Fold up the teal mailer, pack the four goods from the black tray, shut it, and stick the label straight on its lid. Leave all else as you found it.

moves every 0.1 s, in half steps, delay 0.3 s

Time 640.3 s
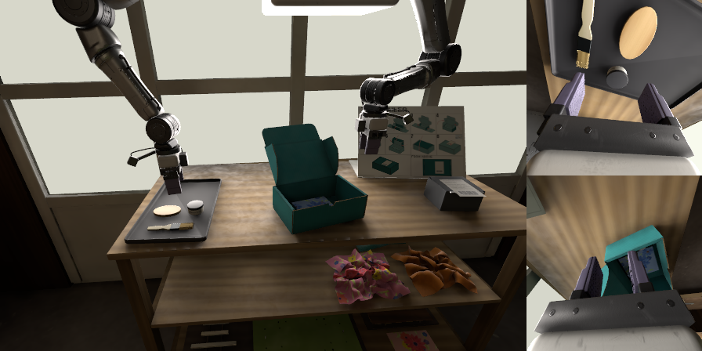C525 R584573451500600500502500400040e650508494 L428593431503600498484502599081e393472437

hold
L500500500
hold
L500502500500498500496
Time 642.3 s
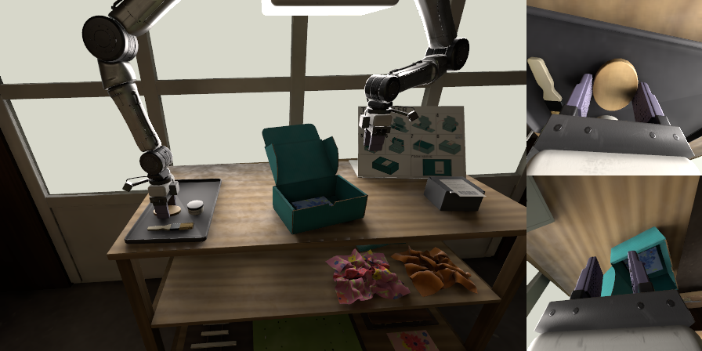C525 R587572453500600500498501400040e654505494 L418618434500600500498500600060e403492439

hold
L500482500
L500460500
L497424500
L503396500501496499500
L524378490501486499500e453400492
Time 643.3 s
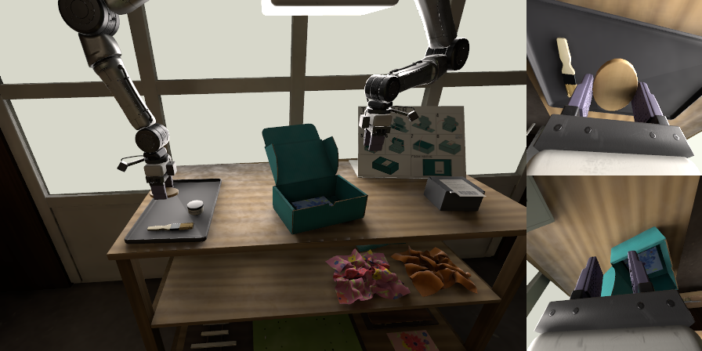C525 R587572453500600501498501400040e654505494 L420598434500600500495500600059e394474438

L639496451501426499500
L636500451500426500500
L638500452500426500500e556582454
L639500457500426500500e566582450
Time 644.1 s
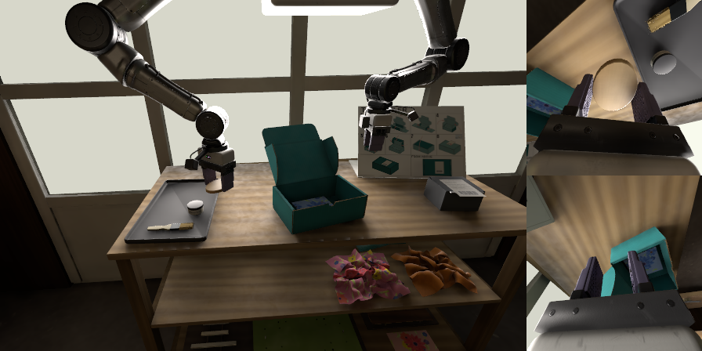C525 R587572453500600500498500400040e654505494 L470587417500600500416500554059e406491424

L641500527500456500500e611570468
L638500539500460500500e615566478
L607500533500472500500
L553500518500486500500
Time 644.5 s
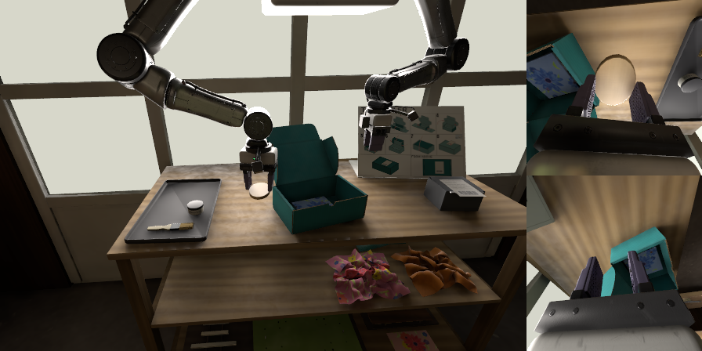C525 R587572453501600500498500400040e654505494 L500587416500600500401500515043e425506413

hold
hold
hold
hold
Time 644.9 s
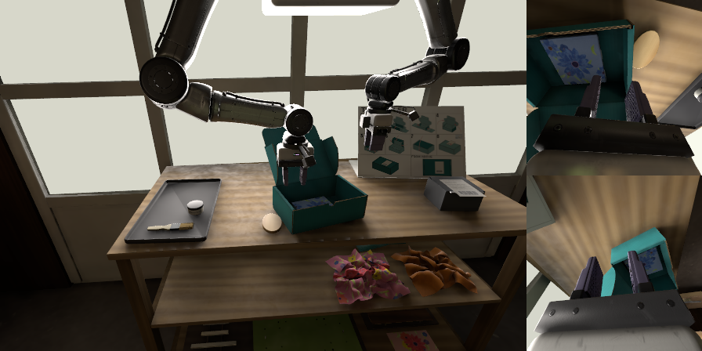C525 R587572453501600500498501400040e654505494 L521587422500600500400500494039e444516410

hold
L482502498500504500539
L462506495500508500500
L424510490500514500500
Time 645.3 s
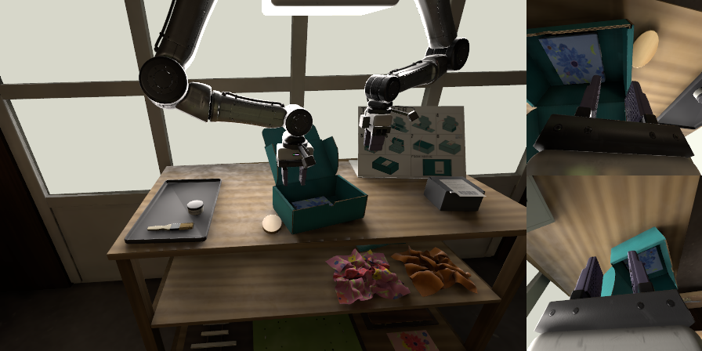C525 R587572453500600500498501400040e654505494 L520587422500600500400500494039e443516410

L398516487500518500500
L386524486500520500500e415456527
L396534487500520500500e430462529
L431554492500514500500e467484521
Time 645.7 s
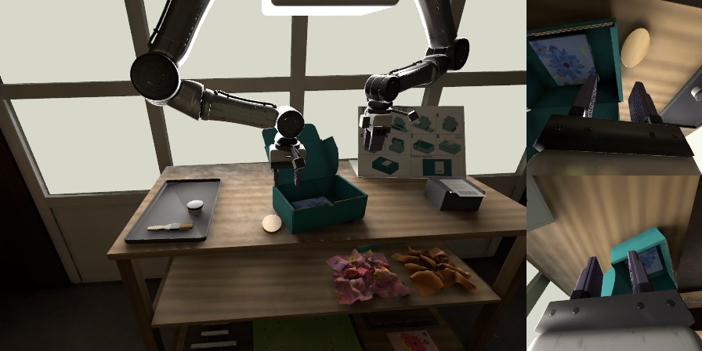C525 R587572453500600501498501400040e654505494 L513588421500600500400500499053e437513411

L466572494500508500500e504510513
L493584498e530528510
L501584501e539532509
L504572501e539530509
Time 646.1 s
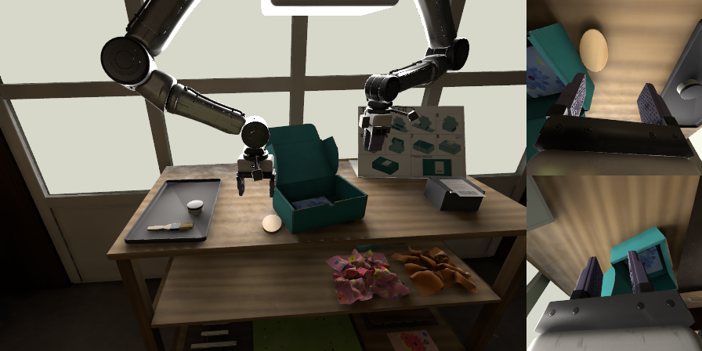C525 R587572453500600501498501400040e654505494 L492595418500600500401500512078e423506415

L503558500
L501536501
L500518500
L500508500
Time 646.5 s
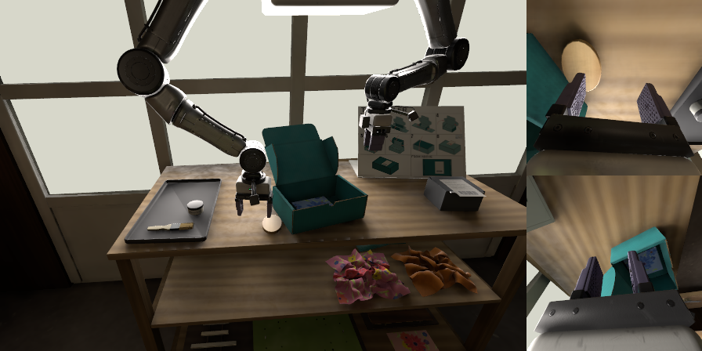C525 R587572453500600501498501400040e654505494 L492612418500600500401500513078e430512418

L499506499
L496504499
L490502498
L482502495
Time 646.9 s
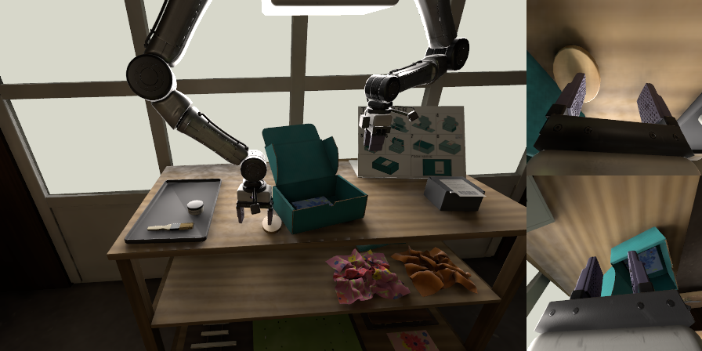C525 R587572453500600500498501400040e654505494 L492617418500600500401500513078e433514418

L476502495
L473502495
L477502497
L476502495
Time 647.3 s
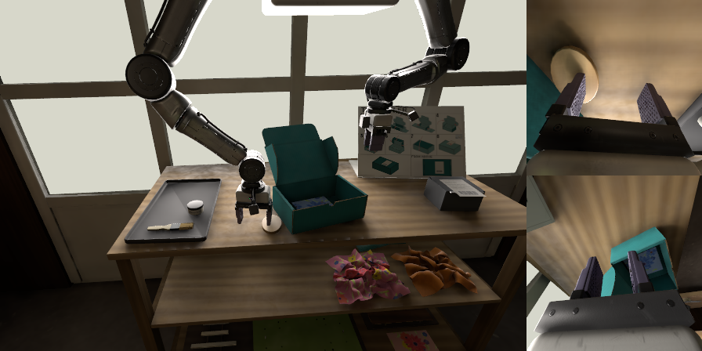C525 R587572453500600500498501400040e654505494 L491618418501600500401501513078e433513418

L475502497
L475502497
L477502497
L477502497
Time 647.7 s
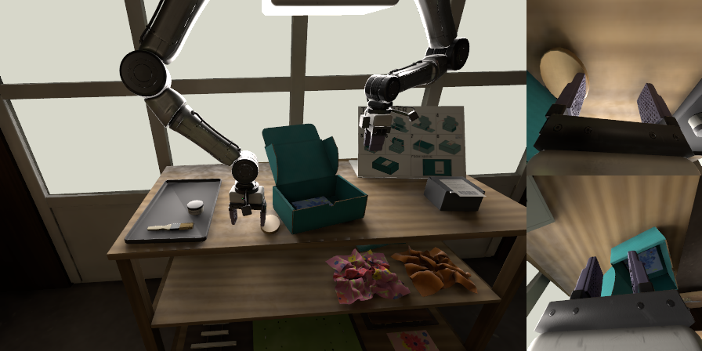C525 R587572453500600500498501400040e654505494 L486618417501600500401501513078e430512418

L477502497
L477502497
L482500498
L489488500e486492505
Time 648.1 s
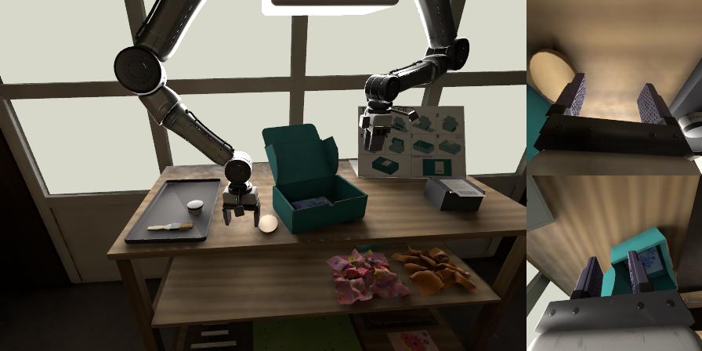C525 R587572453500600500498501400040e654505494 L482618416501600500401501513078e427510418

L499474499e483488503
L517466497e489490497
L535464493e500496492
L552464494e511504489
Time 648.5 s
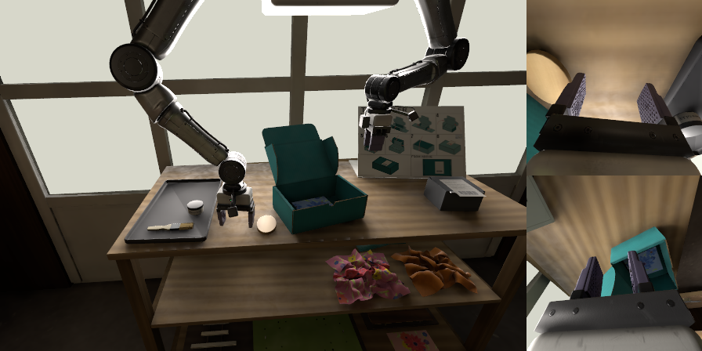C525 R587572453500600500498500400040e654505494 L478617416500600500401500513078e425508418

L560468492e520510486
L552476494e521512488
L538484496e517510492
L517492500e509504497
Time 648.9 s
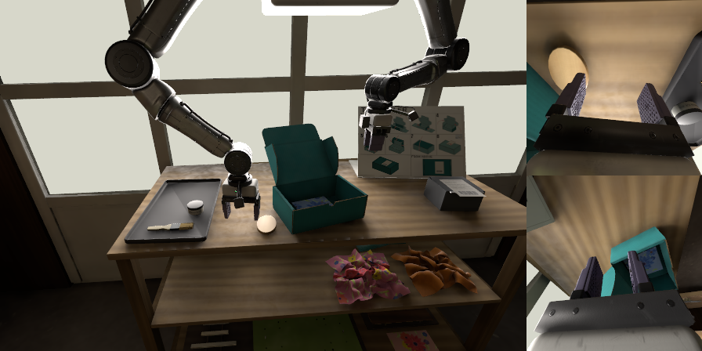C525 R587572453500600500498501400040e654505494 L484610415500600500401500513078e425507417

hold
L500500500
hold
L501502499500500500510
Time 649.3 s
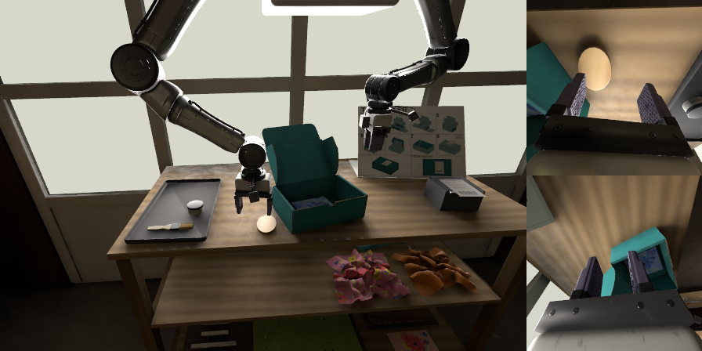C525 R587572453500600500498501400040e654505494 L492606414500600500401500513078e428509415

L509508497
L517518497500498500500
L523528497
L524534496500498500500
L517534497
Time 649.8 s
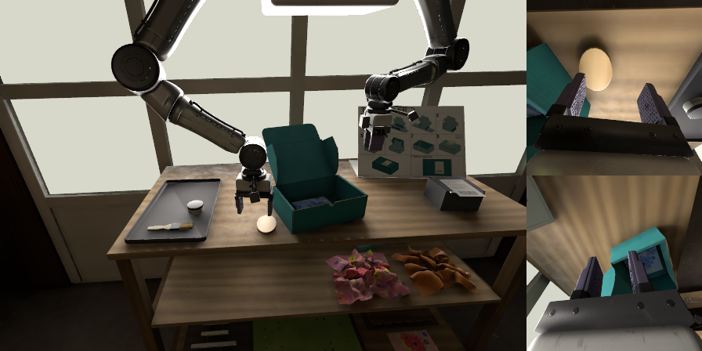C525 R587572453500600501498501400040e654505494 L493607414500600500401500514078e429509415

L510534499
L503532500
L501528501500500500460
L500520500500500500460
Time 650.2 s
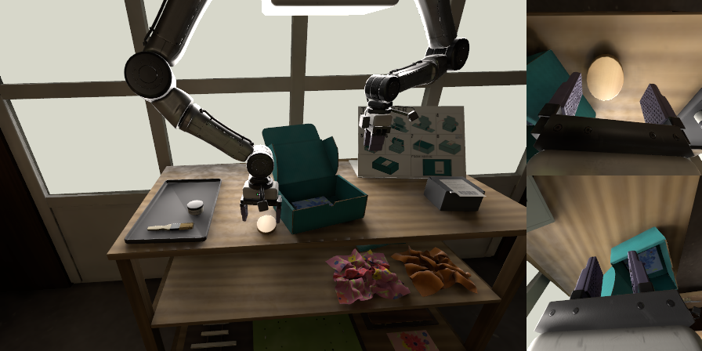C525 R587572453500600500498500400040e654505494 L497613413500600500401500512088e435513414

L500510500500500500460
L500504500
L499502501500500500460
L499500501500500500464
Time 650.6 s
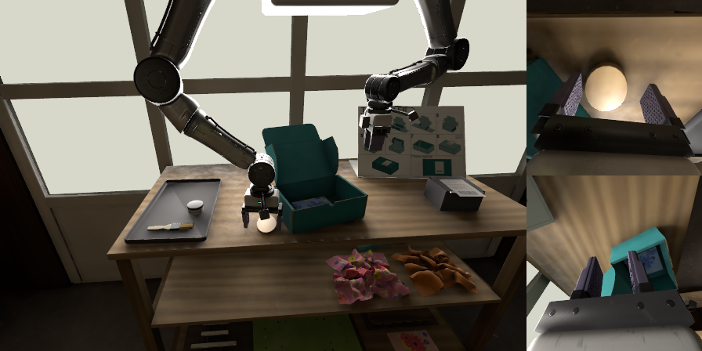C525 R587572453500600501498501400040e654505494 L498619413500600500401500512088e439516415

hold
hold
hold
hold
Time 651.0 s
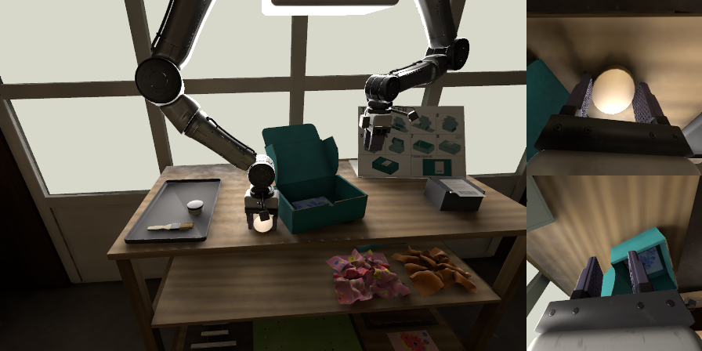C525 R587572453500600501498501400040e654505494 L497619414500600500401500512059e439516415

L500484500
L500464500e477488500
L499430499e460476497
L503402500e452466491
L517384503500496500500e459466484
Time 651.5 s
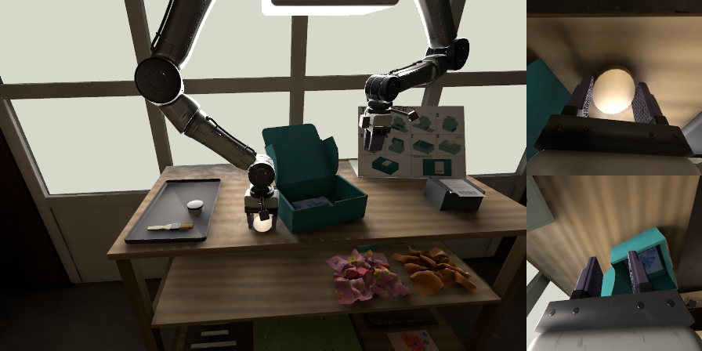C525 R587572453500600501498501400040e654505494 L498618414500600500401500512059e438516415

L539382512500490500500e480478480
L575412525500482500500e526506478
L606448537501474501500e570534480
L628478543501470501500e603552483
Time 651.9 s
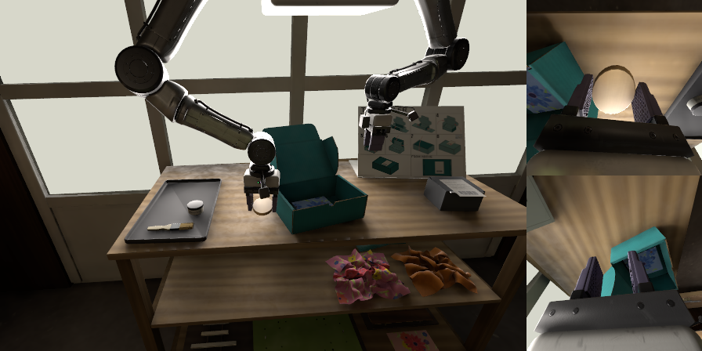C525 R587572453500600500498500400040e654505494 L498600414500600500401500511059e430509413

L634492546500468500500e619552488
L632500544500468500500e626546492
L628504543500470500500e627538499
L615516538501474499500e616530507
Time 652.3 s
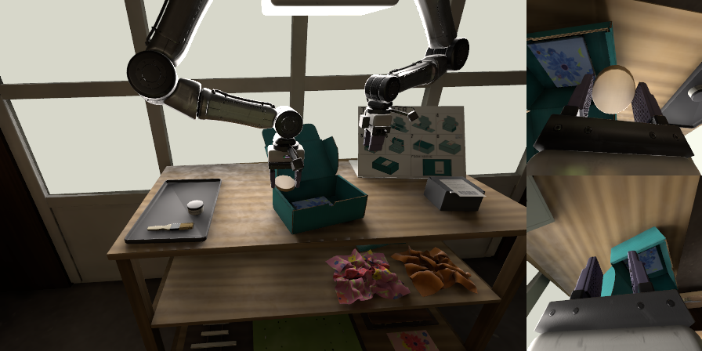C525 R587572453500600501498501400040e654505494 L518587421500600500400500495059e441514409

L591532531501478499500
L555554519500486500500
L525570509
L503580503
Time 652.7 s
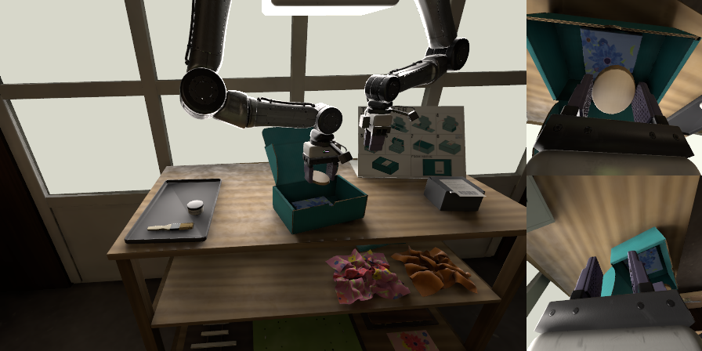C525 R587572453501600501498501400040e654505494 L543588430500600500403500474059e467523409

L499580501
L499570499e519510526
L500558500499500499512e517510526
L499538501
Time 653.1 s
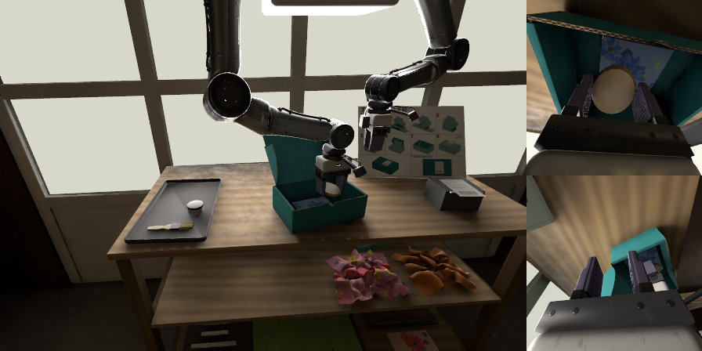C525 R587572453500600501498501400040e654505494 L551602432499600500405499468059e478525413

L500520500
L499508499
L500502500
hold
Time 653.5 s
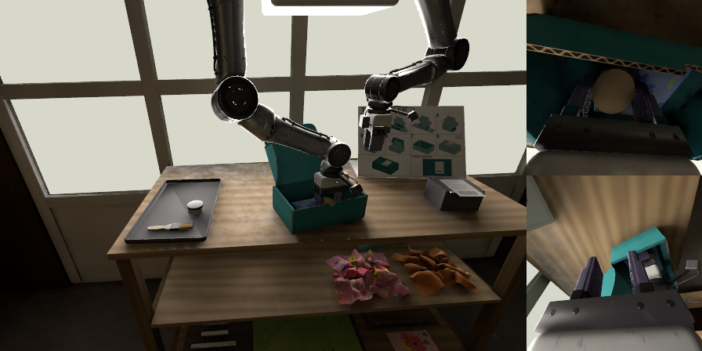C525 R587572453500600501498501400040e654505494 L551614433500600500405500468059e482527418

hold
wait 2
L500484500
L500464500
L500434500
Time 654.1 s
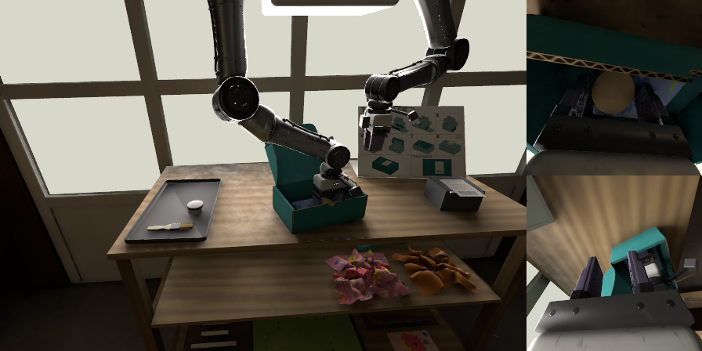C525 R587572453500600500498501400040e654505494 L551615432500600500405500468071e482527418

L499412499
L494398497501502501500e464488471
L480400494501506501500e455488477
L444424482500520500500e424484485
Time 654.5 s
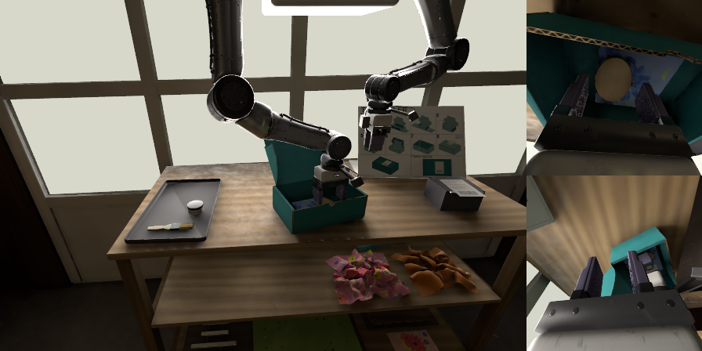C525 R587572453500600500498501400040e654505494 L551605432500600499405500468071e479526415

L406452469500534500500e393478493
L376480461501544501500e373472504
L368494459501546501500e367464512
L366502457500548500500e370456518
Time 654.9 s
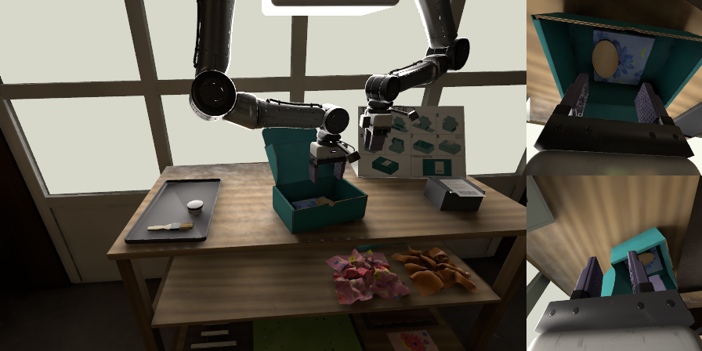C525 R587572453500600501498501400040e654505494 L544588430500600500403500477071e469523410

L366502457500548500500e377448522
L366502460500550500500e384442527
L366504466500550500473e392438532
L363508471499554501500e399434537
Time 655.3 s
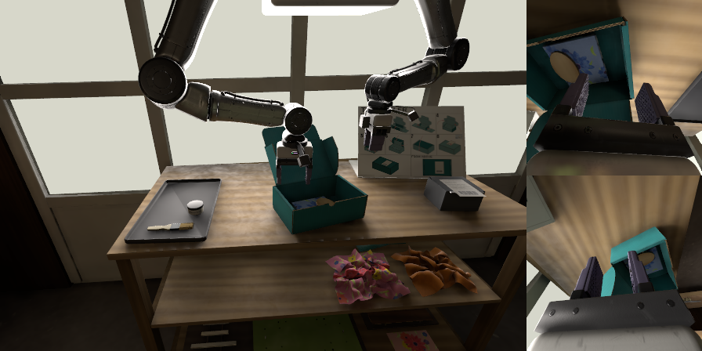C525 R587572453500600501498501400040e654505494 L517586421500600500400500510071e443516411

L363510480500556500500e409432538
L363512488500558500500e417430541
L362514492500560500500e429432541
L361516498500562500500
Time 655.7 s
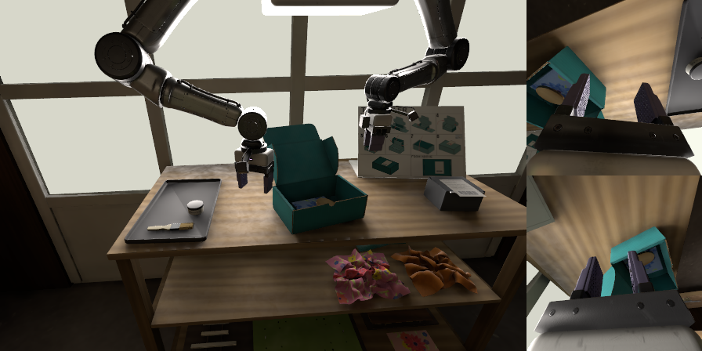C525 R587572453500600500498501400040e654505494 L489587414500600500411500545063e420504417

L363518499500562500500
L363518499500562500500
L364518501500562500500
L371516500501558501500
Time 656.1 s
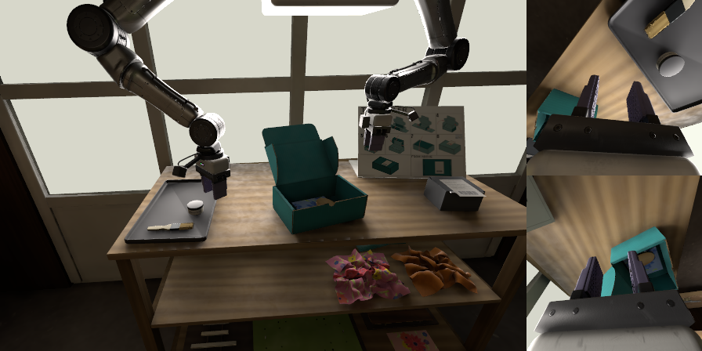C525 R587572453500600501498501400040e654505494 L461590412501600500438500579044e404489425

L385514500501552501500
L417510497499538501500
L445506501499524501500
L476502501500512500500
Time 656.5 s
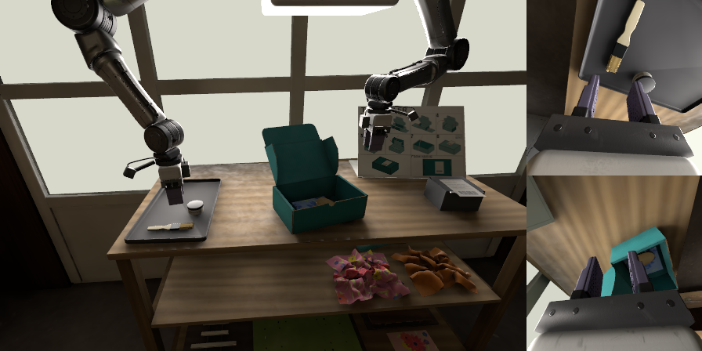C525 R587572453500600501498501400040e654505494 L434594412500600501477500597044e397478430

hold
hold
hold
hold
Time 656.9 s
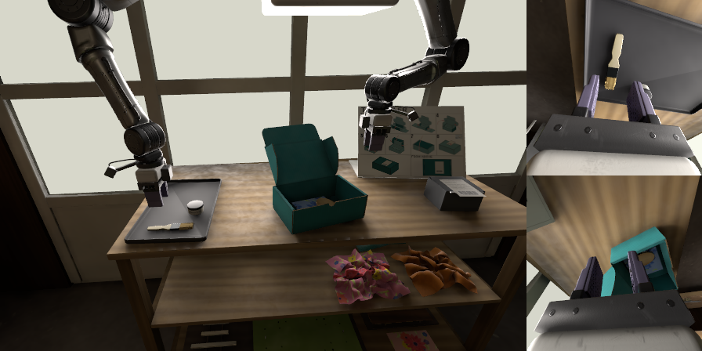C525 R587572453500600500498500400040e654505494 L424595411500600500493500600044e395474431

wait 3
L506512500500500500496
L510526502e511528506
L517548503e521548507
L518566505
L516574502
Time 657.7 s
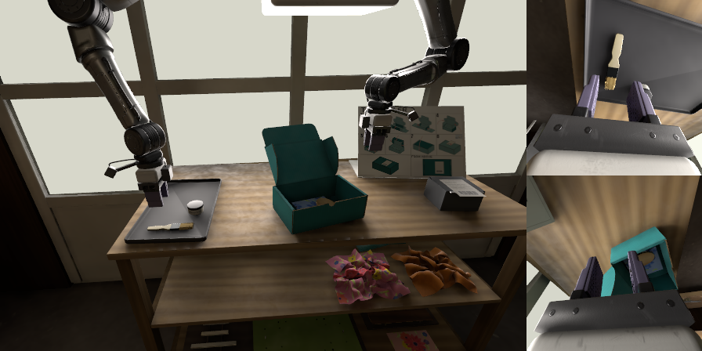C525 R587572453500600500498500400040e654505494 L424595411500600500493500600044e395475431

L510570499
L503558500
L500546500500500500466
L499530501
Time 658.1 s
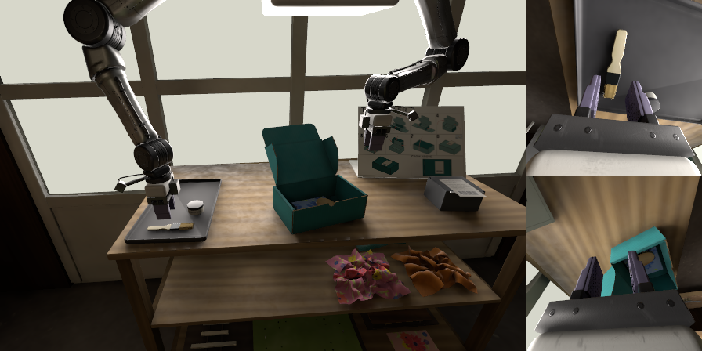C525 R587572453500600500498500400040e654505494 L428608412500600500493500600040e401486431

L500514500
hold
L500502500
hold
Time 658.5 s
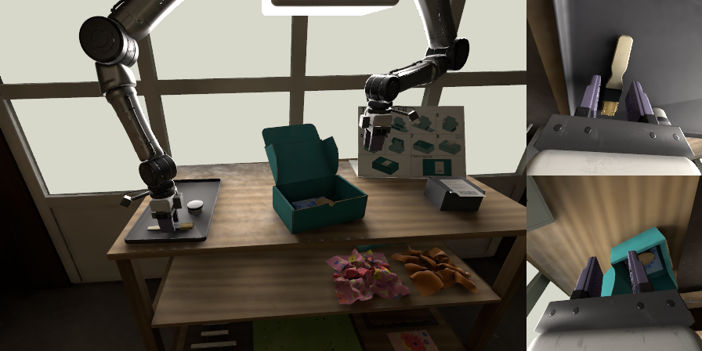C525 R587572453500600500498501400040e654505494 L428618412500600500493500600040e407494430

hold
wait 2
L500484500
L500460500
L499422499
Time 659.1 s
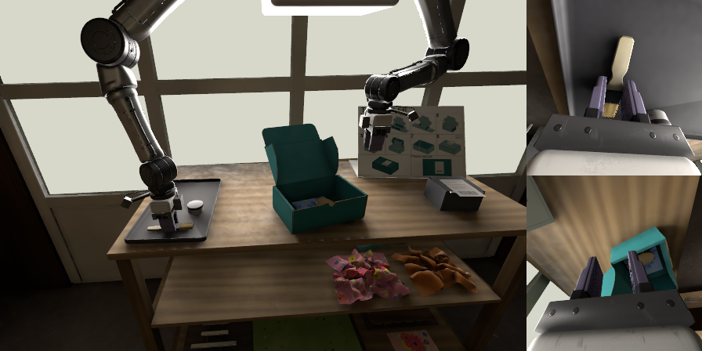C525 R587572453500600500498501400040e654505494 L428618412500600500493500600025e407495430

L503394500500496500500
L525380500500482500500e450412506
L558386499500466500500e466432502
L600422497500442500500
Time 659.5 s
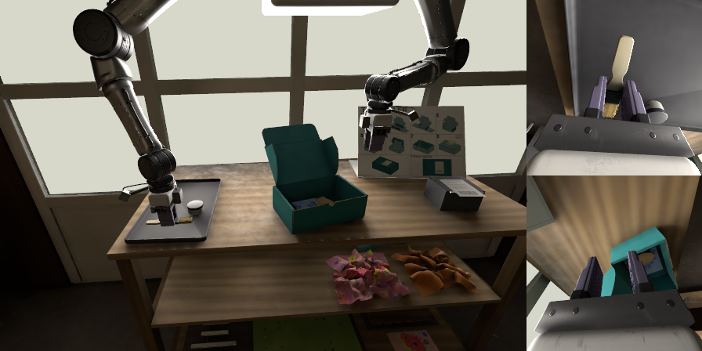C525 R587572453500600501498501400040e654505494 L428610412500600500493500600025e402489431

L629462495501424499500
L646488495501412499500
L649498495500410500500
L649500498500412500500e564582460
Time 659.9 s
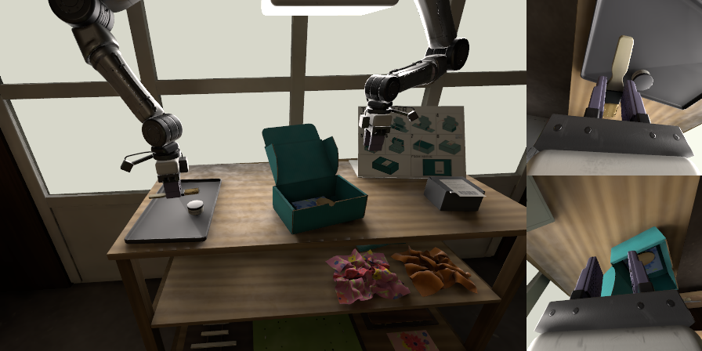C525 R587572453500600501498501400040e654505494 L439588412499600500470500595025e395475431

L650500502501416499500e574584459
L646500512501422499500
L643500520500430500500
L642500532500438500500
